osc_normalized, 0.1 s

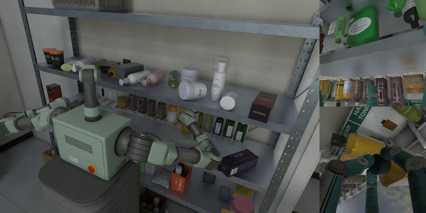R 685 -218 1130, 89 22 -41, -39 -10 -91, 19, tips 0 -6 146, 20 9 150, -22 10 150. L 326 394 1026, 46 -24 -85, 2 96 -27, 142, tips 0 82 147, 71 -41 147, -71 -41 147. Base. Camera -489 -539 1766, 81 38 -44, 45 -89 5

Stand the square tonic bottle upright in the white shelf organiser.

[0.006, -0.007, 0.024, 0.000, 0.000, 0.000, 0.94, 0.000, 0.000, 0.000, 0.000, 0.000, 0.000, 0.000, 0.000, 0.000, 0.000, 0.000, 0.000, 0.000, 0.000, 0.000, -1.00, 0.000, 0.000, 0.000, 0.000, 0.000, 0.000, 0.000, 0.000, 0.000, 0.000, 0.000, 0.000]
